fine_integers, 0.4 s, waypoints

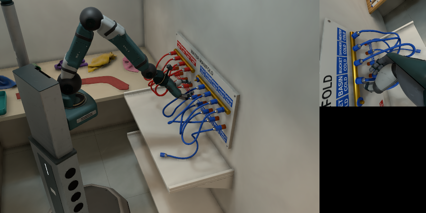R 510 -374 1127, 96 -22 -19, -28 -57 -77, 35, tips 15 22 124, 22 72 126, 4 72 125. Base. Camera -602 -1246 2046, 58 56 -59, 70 -72 0
50958,-37418,112747,-18069,11495,-16720,3475,1532,2178,12394,2150,7153,12575,421,7151,12514,0,0,0

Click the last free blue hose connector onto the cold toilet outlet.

47875,-30959,111267,-23462,6526,-14449,3472,1488,2121,12361,2147,7159,12573,425,7159,12511,24,0,4
